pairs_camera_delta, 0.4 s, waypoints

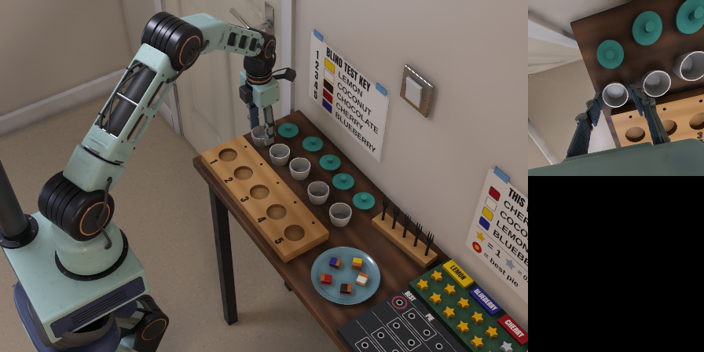R -6 -122 1867, 3 67 75, 54 62 -57, 59. Base. Camera 2164, -2 -67 -74

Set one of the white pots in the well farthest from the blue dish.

position x=-1 y=-4 z=-5 grip=-9
